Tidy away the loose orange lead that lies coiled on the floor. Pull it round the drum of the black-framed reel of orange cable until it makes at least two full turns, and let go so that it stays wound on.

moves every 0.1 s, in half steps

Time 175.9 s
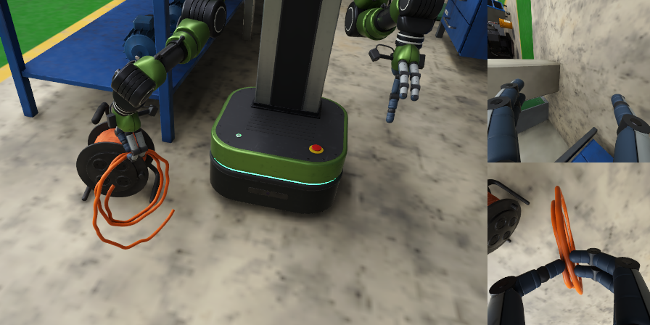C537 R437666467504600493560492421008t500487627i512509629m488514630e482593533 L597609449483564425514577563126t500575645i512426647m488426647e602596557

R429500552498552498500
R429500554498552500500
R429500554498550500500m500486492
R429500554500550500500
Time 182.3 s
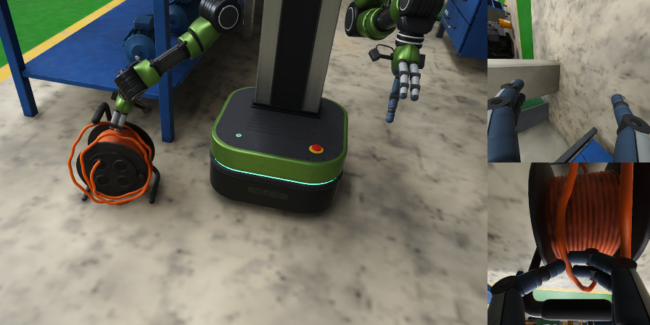C537 R407692541460592506498506400004t500487628i512507628m488511630e492598560 L597609449483564425514577563126t500575645i512426647m488426647e602596557

R481504504510522519500
R486502502510520517500m500487492
R488500501508516515500
R492500501
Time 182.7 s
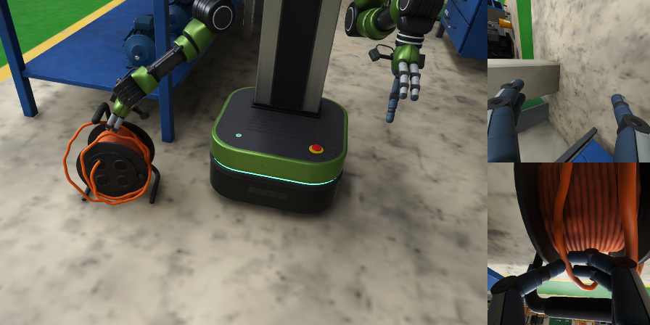C537 R405693541453587515487510401004t500488628i512507628m488511630e487598557 L597609449483564425514577563126t500575645i512426647m488426647e602596557

hold
hold
R500498500500502502500t500518487
hold
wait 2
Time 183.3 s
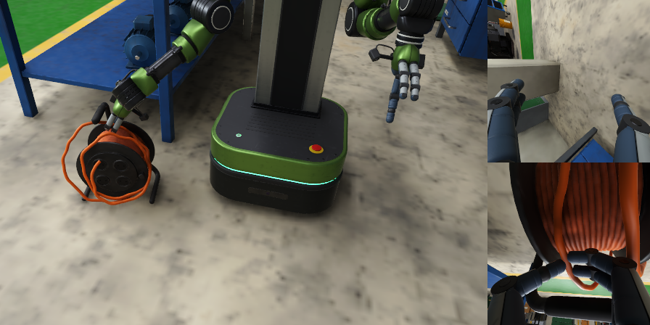C537 R405693541452586517485511402004t500488628i512507628m488512630e486598556 L597609449483564425514577563126t500575645i512426647m488426647e602596557

hold
R516488498494492499500
R535480494488484499500
R557482495484482498500
R569492494484484500500
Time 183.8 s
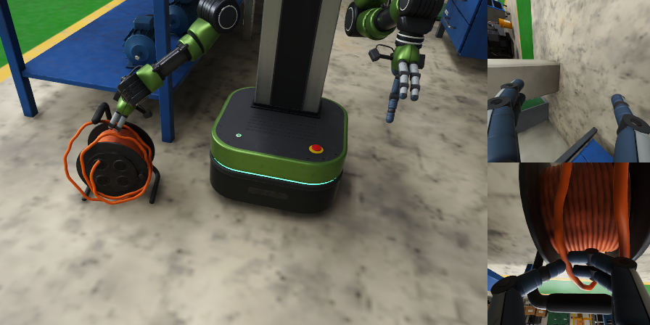C537 R409691540453588510491507401004t500488628i512507628m488511630e493598561 L597609449483564425514577563126t500575645i512426647m488426647e602596557

R575506495488490501500
R577518495490494501500
R573530496494496499500
R569538498495498495500
